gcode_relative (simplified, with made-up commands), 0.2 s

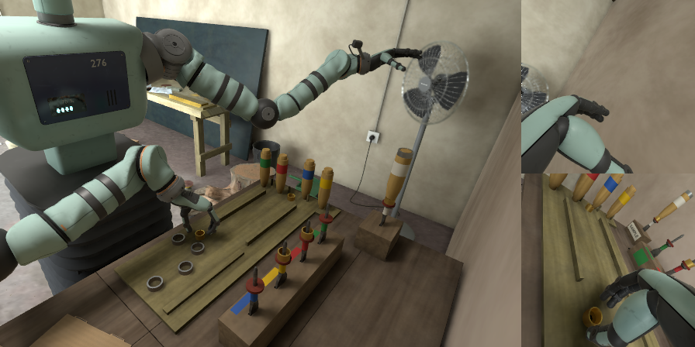R 326 97 28, 1 -1 -100, 76 65 1, 36, tips 12 15 105, 20 64 106, 5 63 105. L 536 732 384, 99 -6 -9, -9 -94 -33, 81, tips 13 10 103, 20 -89 104, 5 -89 105. Base. Camera 774 -250 491, -54 69 -48, 77 64 5

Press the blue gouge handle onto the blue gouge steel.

T1 G91 G1 X0.0 Y0.0 Z0.0 A0.0 B0.0 C0.0 S35.6
T2 G91 G1 X-5.2 Y-10.8 Z4.1 A5.7 B2.5 C-0.5 S70.4
T2 M100 (thumb) 0.0 -9.4 1.0
T2 M100 (index) 0.0 10.5 0.6
T2 M100 (middle) 0.0 8.7 0.0
